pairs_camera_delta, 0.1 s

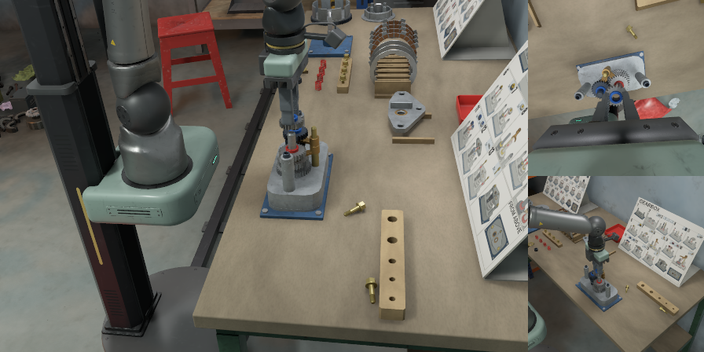R 47 -110 1035, 9 83 55, -29 55 -79, 23. Camera 638, -9 -83 -55

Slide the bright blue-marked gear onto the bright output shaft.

position x=-1 y=+4 z=-5 rotation rx=-0.2 ry=+0.1 rz=+0.0 grip=-23
